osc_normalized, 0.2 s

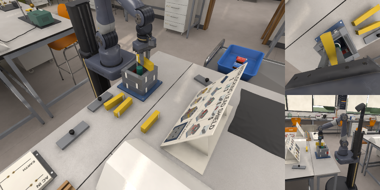R 400 -52 187, 0 -1 -100, -28 -96 1, 25. Base. Camera 820 -595 644, -44 54 -72, 79 61 -3

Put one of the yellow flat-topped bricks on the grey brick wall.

[-0.074, 0.201, -0.006, -0.007, 0.003, 0.251, 1.00, 0.000, 0.000, 0.000]
